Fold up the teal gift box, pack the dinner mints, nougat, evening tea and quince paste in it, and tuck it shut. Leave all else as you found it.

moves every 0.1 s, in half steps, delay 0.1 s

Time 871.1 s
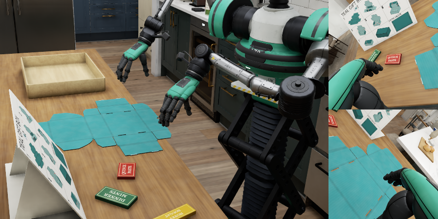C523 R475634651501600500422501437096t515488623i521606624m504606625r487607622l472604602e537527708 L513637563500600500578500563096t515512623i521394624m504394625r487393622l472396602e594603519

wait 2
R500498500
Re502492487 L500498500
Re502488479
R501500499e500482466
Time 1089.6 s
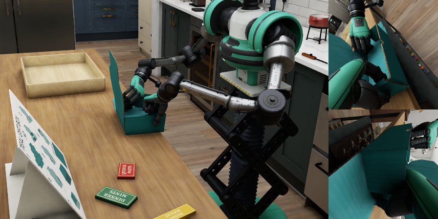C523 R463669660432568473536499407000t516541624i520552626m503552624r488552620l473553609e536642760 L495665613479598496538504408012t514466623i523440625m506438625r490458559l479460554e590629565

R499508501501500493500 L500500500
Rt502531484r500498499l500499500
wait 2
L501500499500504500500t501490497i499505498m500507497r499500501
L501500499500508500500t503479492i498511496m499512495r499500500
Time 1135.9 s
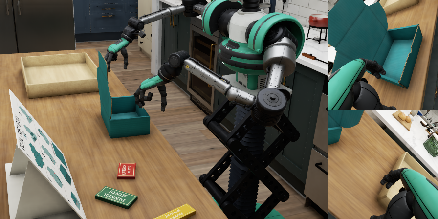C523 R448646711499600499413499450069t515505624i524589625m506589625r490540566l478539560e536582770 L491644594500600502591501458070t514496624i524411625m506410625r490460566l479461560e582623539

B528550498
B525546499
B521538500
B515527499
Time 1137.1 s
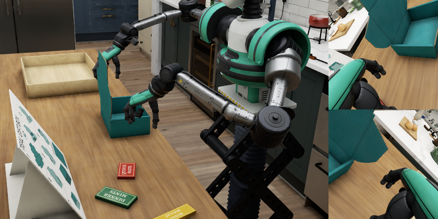C523 R443646682499600499413499451069t515505624i524589625m506589625r490540566l478539560e532582744 L486644565500600503590501457070t514496624i524411625m506410625r490460566l479461560e577623512

hold
hold
L500500497m500499500
L499502490500494500500t501501500i500499500
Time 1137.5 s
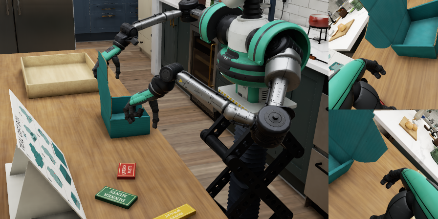C523 R443646683499600499413499451069t515505624i524589625m506589625r490540566l478539560e532582745 L486644565500600503590501457070t514496624i524411625m506410625r490460566l479461560e577623513

L496502482500486500500
L492504469500478500500
L489506457500470500500
L489506452499466499500
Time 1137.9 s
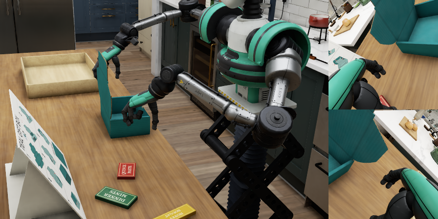C523 R443646683499600499413499451069t515505624i524589625m506589625r490540566l478539560e532582745 L485645561500600503594501466072t515497624i524410625m506410625r490460566l479461560e578622512

L488506450499466499500
L488506450500466500500
L488506450499466501500
L488506450497464500500
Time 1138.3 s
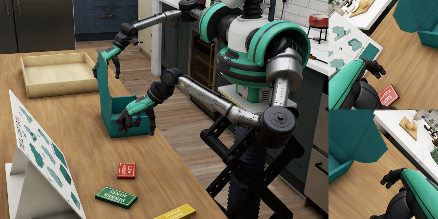C523 R443646683499600499413499451069t515505624i524589625m506589625r490540566l478539560e532582745 L482646551500600503600501491072t515497624i524410625m506410625r490460566l479461560e580622511

L488508450499464499500
L488506453500466500500
L489508452500466500500
L488506450499466499500
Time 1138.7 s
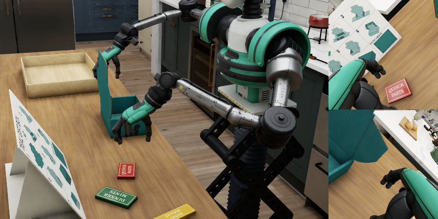C523 R443646683499600499413499451069t515505624i524589625m506589625r490540566l478539560e532582745 L479648539499600502598500521072t515497624i524410625m506410625r490460566l479461560e580623512

L486506452499466499500
L486506452497466500500
L488506450497464500500
L488506450499464501500
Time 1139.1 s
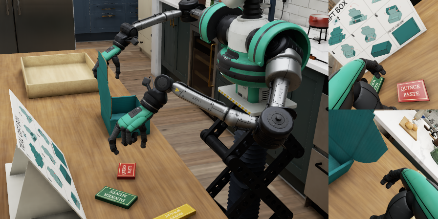C523 R443646683499600499413499451069t515505624i524589625m506589625r490540566l478539560e532582745 L477650528500600501589500545072t515497624i524410625m506410625r490460566l479461560e578623513

L486506452500466500500
L488506450499466499500
L488506453499466499500
L488508453497466500500
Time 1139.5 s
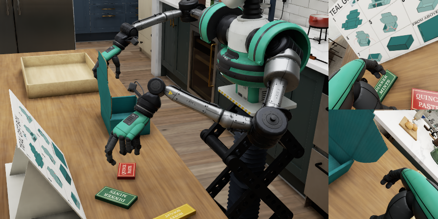C523 R443646683499600499413499451069t515505624i524589625m506589625r490540566l478539560e532582745 L474651517500600501574499567072t515497624i524410625m506410625r490460566l479461560e573624515

L488508450497466500500
L488506450499466501500
L489504455500468500500
L490504465499474499500
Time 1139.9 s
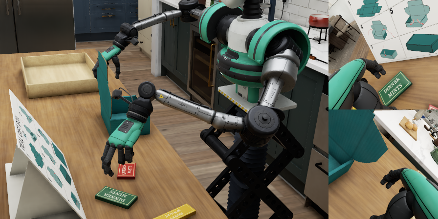C523 R443646683499600499413499451069t515505624i524589625m506589625r490540566l478539560e532582745 L471653506500600501555500584072t515497624i524410625m506410625r490460566l479461560e568624517

L493502476497482500500
L497502489499490501500
L500500497e499494496
hold
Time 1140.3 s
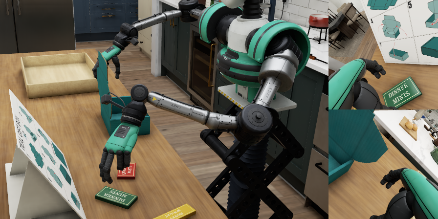C523 R443646683499600499413499451069t515505624i524589625m506589625r490540566l478539560e532582745 L470653502500600500545500589072t515497624i524410625m506410625r490460566l479461560e566623518

hold
L500512500
L499526499
L500544497
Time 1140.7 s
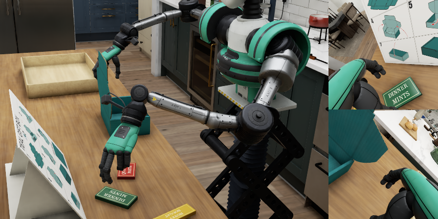C523 R443646683499600499413499451069t515505624i524589625m506589625r490540566l478539560e532582745 L470655502500600500545500589072t515497624i524410625m506410625r490460566l479461560e566623518

L499556496
L499560499
L500556500
L500544500
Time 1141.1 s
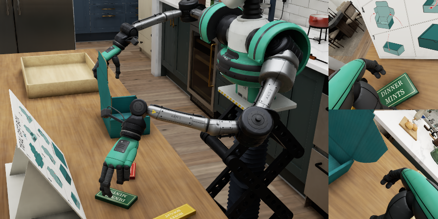C523 R443646683499600499413499451069t515505624i524589625m506589625r490540566l478539560e532582745 L469667501500600500545500589072t515497624i524410625m506410625r490460566l479461560e567627520

L500532500
L500520500
L500512500
L501506501
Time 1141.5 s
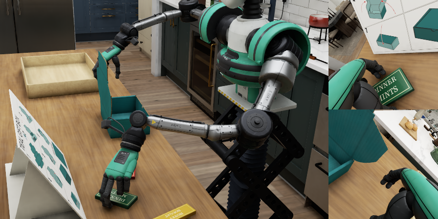C523 R443646683499600499413499451069t515505624i524589625m506589625r490540566l478539560e532582745 L469673501500600500545500589072t515497624i524410625m506410625r490460566l479461560e567628521

hold
Lm500500501
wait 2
L501502501m501500501
L500498500t500497500i500504500m500503500
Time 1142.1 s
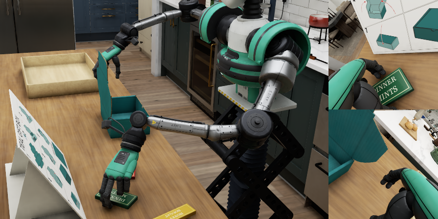C523 R443646683499600499413499451069t515505624i524589625m506589625r490540566l478539560e532582745 L469673501499600500545501589072t515497624i524410625m506410625r490460566l479461560e567628521

L500498500t500495500i500506500m500505500
Li500506500m500505500
Lt500495500i500506500m500505500
Lt500496500i500506500m500505500
